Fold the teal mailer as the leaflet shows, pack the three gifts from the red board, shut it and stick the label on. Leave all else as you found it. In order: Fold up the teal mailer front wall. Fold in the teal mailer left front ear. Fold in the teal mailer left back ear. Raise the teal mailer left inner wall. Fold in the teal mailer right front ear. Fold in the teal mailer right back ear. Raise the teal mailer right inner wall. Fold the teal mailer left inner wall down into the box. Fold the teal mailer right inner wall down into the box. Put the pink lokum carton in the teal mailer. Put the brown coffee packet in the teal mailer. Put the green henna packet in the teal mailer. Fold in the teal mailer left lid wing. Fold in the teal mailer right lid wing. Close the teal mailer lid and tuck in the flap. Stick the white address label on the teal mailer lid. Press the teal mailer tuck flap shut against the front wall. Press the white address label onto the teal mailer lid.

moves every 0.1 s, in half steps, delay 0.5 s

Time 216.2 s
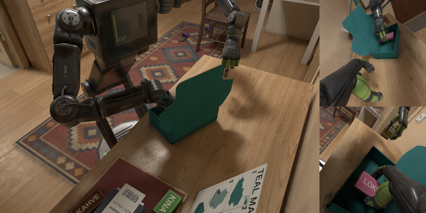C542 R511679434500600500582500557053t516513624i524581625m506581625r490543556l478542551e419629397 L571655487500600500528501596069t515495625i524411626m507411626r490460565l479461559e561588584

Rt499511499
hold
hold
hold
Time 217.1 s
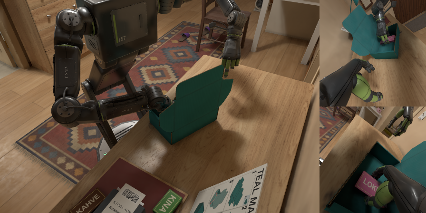C542 R511685434500600500582500557053t515513624i524581625m506581625r490543556l478542551e418632399 L571655487500600499528501596069t515495625i524411626m507411626r490460565l479461559e561588584

Rt500497500i500504500m500504500
hold
Rt500498500
Rr500498504l500499503
hold
Rr500498507l501498506
Rr500500504l500499504
R496494501r500500504l500500503
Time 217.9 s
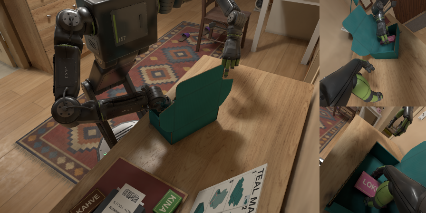C542 R511684434500600500582500557061t515509625i524585625m506584625r490543556l478542551e418632399 L571655487500600499528501596069t515495625i524411626m507411626r490460565l479461559e561588584

R496484501r500500502l500500502
R498454501r500500502
R497414503r500500502
R488390497l501500501
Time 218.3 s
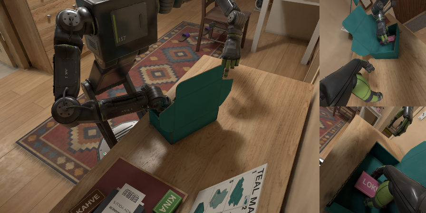C542 R511685434500600500582500557062t515508625i524585625m506585625r490541561l478540555e418632399 L571655487500600499528501596069t515495625i524411626m507411626r490460565l479461559e561588584

R469392490r500499501e495446472
R443422473
R414462457l500499501
R394492446502508500500t500493500i500507500m500508500
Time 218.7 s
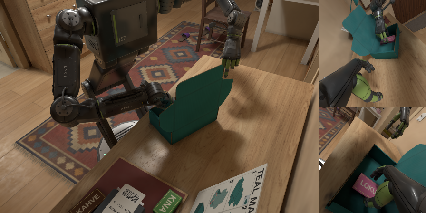C542 R511677434500600500582500557062t515508625i524585625m506585625r490541564l478540558e418631398 L571655487500600500528501596069t515495625i524411626m507411626r490460565l479461559e561588584

R389502443502522500500
R389504443500534500500m500506500
R391502443500540502500
R397504436500544502500
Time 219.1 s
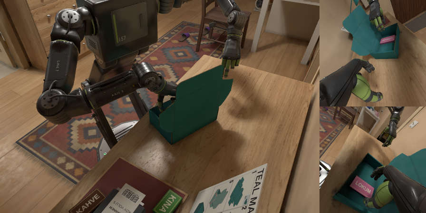C542 R503657429500600500582500557062t515508625i524585625m506585625r490540566l479540559e414620393 L571655487500600499528501596069t515495625i524411626m507411626r490460565l479461559e561588584

R406504424500548500500
R419504411500548500500
R435506399500546502500
R445506391500546500500
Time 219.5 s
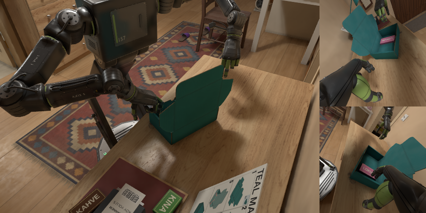C542 R480657417501600500591499541075t515502625i524592626m506592625r490540566l478539560e386613395 L571655487500600499528501596069t515495625i524411626m507411626r490460565l479461559e561588584

R448506390500546500500
R445506391500546500500
R447504393498546500500
R447504393498548500500
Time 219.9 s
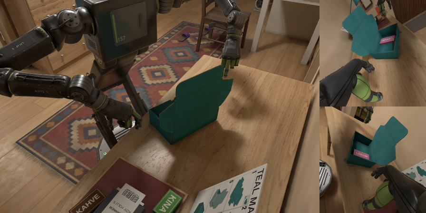C542 R461657400500600500600500507076t515501625i524592625m506592625r490540566l478539560e362599406 L571655487500600499528501596069t515495625i524411626m507411626r490460565l479461559e561588583

R447504393500546500500
R447504392500546502500
R449504394500546502500
R459504419498536500500
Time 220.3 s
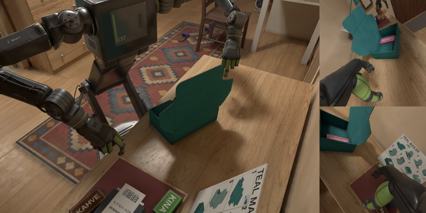C542 R450658376500600501596500473076t515501625i524592625m506592625r490540566l478539560e356592410 L571655487500600500528500596069t515495625i524411626m507411626r490460565l479461559e561588583

R480502464498518500500
R495502495
hold
hold
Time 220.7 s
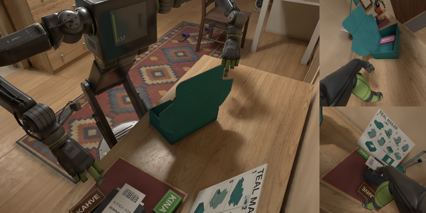C542 R439659352500600501581501441076t515501625i524592625m506592625r490540566l478539560e356592410 L571655487500600500528500596069t515495625i524411626m507411626r490460565l479461559e561588583

R500542506
R502580507
R500594508e536546474
R499586506
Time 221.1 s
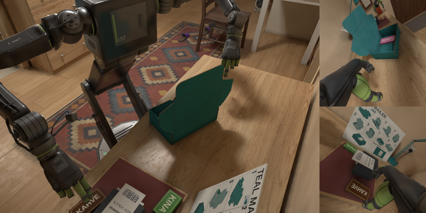C542 R436659344500600501573500432076t515501625i524592625m506592625r490540566l478539560e358594409 L571655487500600500528500596069t515495625i524411626m507411626r490460565l479461559e561588583

R501568504
R499552506
R499530504
hold
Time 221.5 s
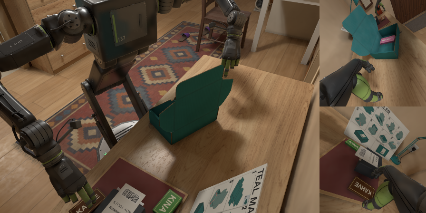C542 R436670344500600501573500432076t515501625i524592625m506592625r490540566l478539560e359597408 L571655487500600500528500596069t515495625i524411626m507411626r490460565l479461559e561588583

hold
Rt500505500i500495500m500494500
R497500503t500511500i500488500m500488500
Rt500511500m500488500
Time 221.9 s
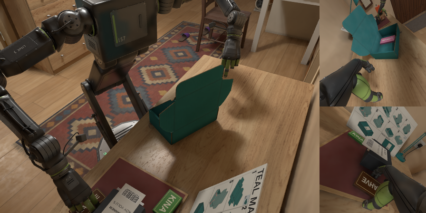C542 R436683345500600500573500432076t515501625i524592625m506592625r490540566l478539560e362602406 L571655487500600500528500596069t515495625i524411626m507411626r490460565l479461559e561588584

Rt500511500i500489500m500488500
Rt500510500i500495500m500495500
Rt500499500i499500500m500499500
Rt500504499i499499499m500499499r500500499l500500499
Rt500508499i499496500m500496499r500500497l501500497
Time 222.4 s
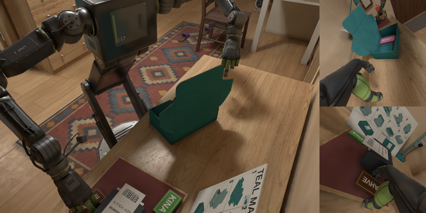C542 R436683344500600500573500432066t515506625i524587626m506587625r490540566l478539560e362602406 L571655487500600500528500596069t515495625i524411626m507411626r490460565l479461559e561588584

Rt500511499i500495500m500495499
Ri500495500r500500497l501501497
Rt501512499i500493499m500493499r500500497l501501497
Rm500492499
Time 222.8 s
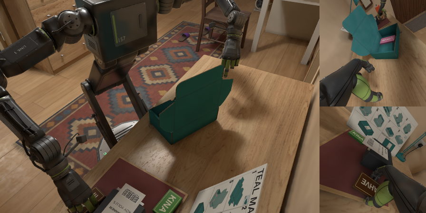C542 R436683344500600500573500432053t515512625i524580626m506580626r490540566l478539560e362602406 L571655487500600500528500596069t515495625i524411626m507411626r490460565l479461559e561588584

Rt501512499r500500497l500500498
Rr500501497l500500498
hold
R499500504m499494499r500501498l500501498
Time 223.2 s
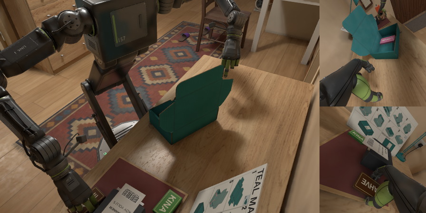C542 R436683344500600500573500432052t515512624i523579626m507579625r490540563l479539557e362602406 L571655487500600500528500596069t515495625i524411626m507411626r490460565l479461559e561588584

R501500504
hold
Rr499501499l500501499
hold
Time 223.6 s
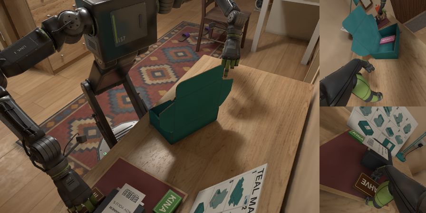C542 R436683344500600500573500432051t515512624i524578625m507578626r490540559l479540553e362602406 L571655487500600500528500596069t515495625i524411626m507411626r490460565l479461559e561588584

hold
R499468504r500501499
R499434504
R499404506
R501394513500498500500
R516410543500492500500
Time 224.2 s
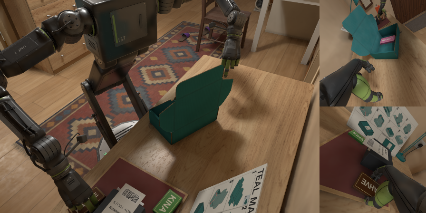C542 R436683345500600500573500432051t515512624i524578625m506578626r490542557l478541551e362602406 L571655487500600500528500596069t515495625i524411626m507411626r490460565l479461559e561588584

R532442576500484500500
R543472600500472500500
R546490609500462500500
R547502613500458500500
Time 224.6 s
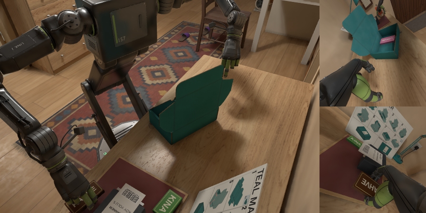C542 R437671345500600500573500432051t515512624i524578625m506578626r490542556l478541551e360597408 L571655487500600500528500596069t515495625i524411626m507411626r490460565l479461559e561588584

R547504613500458500500
R549504614500458500500
R549502614500458500500
R549502614500458498500
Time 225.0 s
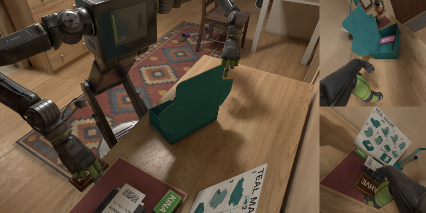C542 R443657359500600500581500441051t515512624i524578625m506578626r490542556l478541551e356591411 L571655487500600500528500596069t515495625i524411626m507411626r490460565l479461559e561588584

R550502610500460498500
R560504604500460500500e573562450
R575504595502458500500e599576443
R589504581502458500500e622582442
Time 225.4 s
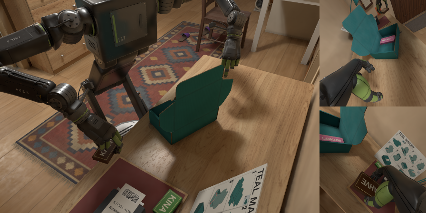C542 R454657383499600500595500469051t515512624i524578625m506578626r490542556l478541551e356592410 L571655487500600500528500596069t515495625i524411626m507411626r490460565l479461559e561588583

R600506569500458500500e641578447
R605506566500458500500e651564458
R605506566500458500500
R605506566500458498500
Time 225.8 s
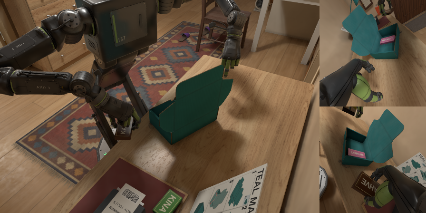C542 R465657406500600499600500500051t515512624i524578625m506578626r490542556l478541551e364601404 L571655487500600500528500596069t515495625i524411626m507411626r490460565l479461559e561588583

R605506566500460498500
R603506566500474498500
R601504565500488498500
R601506565
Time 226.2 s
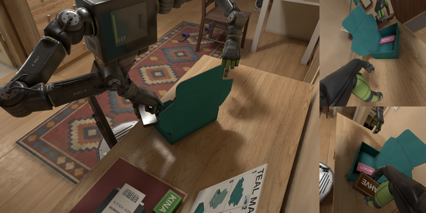C542 R486658421499600500595501531051t515512624i524578625m506578626r490542556l478541551e390615394 L571655487500600500528500596069t515495625i524411626m507411626r490460565l479461559e561588583

R594504559
R558502540
R517500515
hold
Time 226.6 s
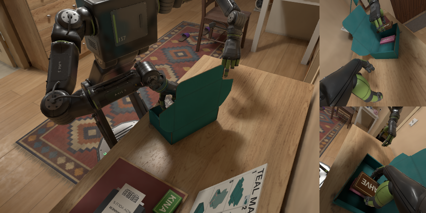C542 R510659434500600500583500555051t515512624i524578625m506578626r490542556l478541551e420622394 L571655487500600500528500596069t515495625i524411626m507411626r490460565l479461559e561588584

hold
R500532494
R504562491
R502574492
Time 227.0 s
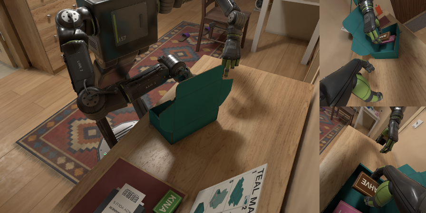C542 R529660446499600500582501557051t515512624i524578625m506578626r490542556l478541551e441624400 L571655487500600500528501596069t515495625i524411626m507411626r490460565l479461559e561588584

R499566498t500513499m500493498e503522513
R496562501
R496556501
R498544501
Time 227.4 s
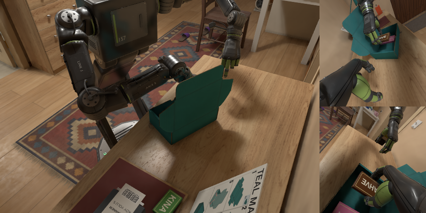C542 R529662445500600500583500556051t515512624i524578625m506578626r490542556l478541551e441625400 L571655487500600499528500596069t515495625i524411626m507411626r490460565l479461559e561588584

R498534501
R498518501
hold
hold
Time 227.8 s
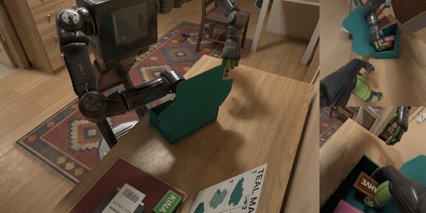C542 R530677444500600500582500557051t515512624i524578625m506578625r490542556l478541551e439631403 L571655487500600500528500596069t515495625i524411626m507411626r490460565l479461559e561588584

hold
Rt500506500i500497500m500497500
Rt499500500i500499500m500499500
Rt500498500i500502500m500502500
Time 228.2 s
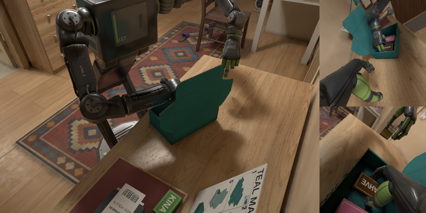C542 R530685444500600500583500556051t515512624i524578625m506578625r490542556l478541551e439634405 L571655487500600499528501596069t515495625i524411626m507411626r490460565l479461559e561588584

Rt500497500i500504500m500504500
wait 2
Rt500501500i500502500m500502500r500498503l501498502
Rr500498506l501498505
R495494503r500498506l501498505
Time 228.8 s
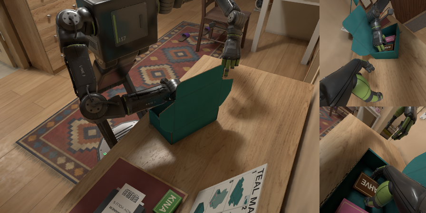C542 R530685444500600500583500556054t515510625i524579625m506579626r490542556l478541551e439634405 L571655487500600499528501596069t515495625i524411626m507411626r490460565l479461559e561588584

R495484503r500500503l500499503
R496456501t500501500r500500502l500500502
R496416501r500500502l500500502
R488392497
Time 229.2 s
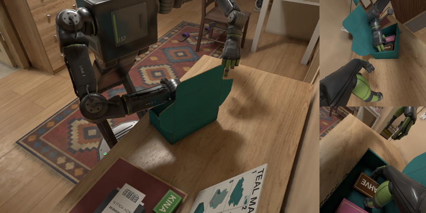C542 R530684444500600500583500556059t515509625i524583625m506583626r490541558l479540552e439634405 L571655487500600499528501596069t515495625i524411626m507411626r490460565l479461559e561588584

R473394491r500500502l500500502
R448420476r500500502
R420458459
R400490448t500493500i500507500m500507500l501500501e407484470
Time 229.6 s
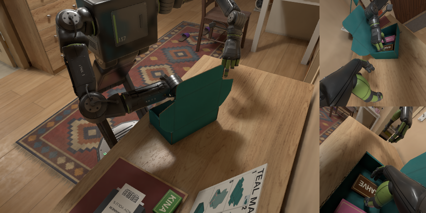C542 R530677444500600500583500556059t515510625i524583625m506583626r490540563l479539557e439632404 L571655487500600499528501596069t515495625i524411626m507411626r490460565l479461559e561588584

R392502446500502502500
R392502446500512502500
R394502446500524502500
R395502444500534500500
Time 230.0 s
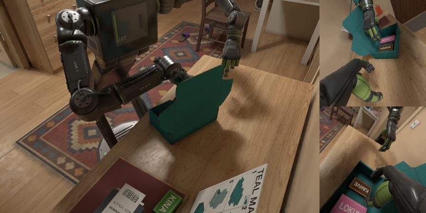C542 R523657440501600500583499556058t515510625i524583625m506583626r490540565l478539559e436623397 L571655487500600499528501596069t515495625i524411626m507411626r490460565l479461559e561588584

R395504444500538500500
R395504444500538500500
R395504442500536502500
R421504430500536502500
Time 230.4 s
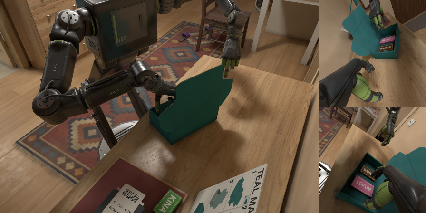C542 R500657428500600500586500551071t515504625i524590625m506590626r490540566l479539560e412619392 L571655487500600499528501596069t515495625i524411626m507411626r490460565l479461559e561588584

R463504410500538500500
R505504398500538500500
R535504395502538500500e556524473
R553504398500538500500e575532465
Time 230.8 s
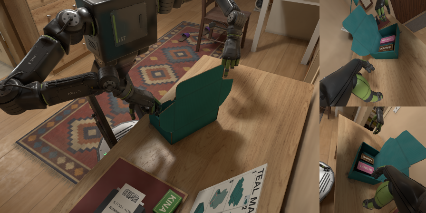C542 R478657416501600500597499526072t515503625i524590625m506590626r490540566l479539560e382612396 L571655487500600499528501596069t515495625i524411626m507411626r490460565l479461559e561588584

R554504400498538500500
R554504400498538500500
R554502402498538500500
R556502403500536500500
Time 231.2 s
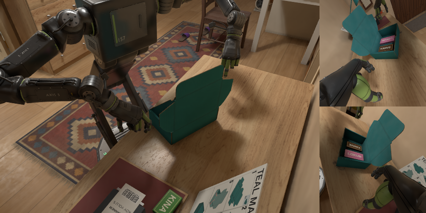C542 R473657397500600500600500498072t515503625i524590625m506590626r490540566l479539560e370605401 L571655487500600500528500596069t515495625i524411626m507411626r490460565l479461559e561588583

R556502401500536500500
R556504401498538500500
R554504402498538500500
R542502426498528500500
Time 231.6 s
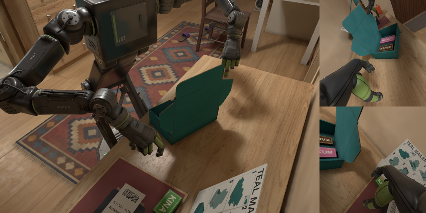C542 R485658374500600501595500470072t515503625i524590625m506590626r490540566l479539560e382610396 L571655487500600500528500596069t515495625i524411626m507411626r490460565l479461559e561588583

R519500468498514501500
hold
hold
hold
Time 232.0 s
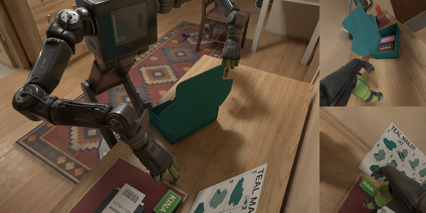C542 R497659352500600501584501445072t515503625i524590625m506590626r490540566l479539560e400614391 L571655487500600500528500596069t515495625i524411626m507411626r490460565l479461559e561588584

hold
hold
R498502501
R498502501
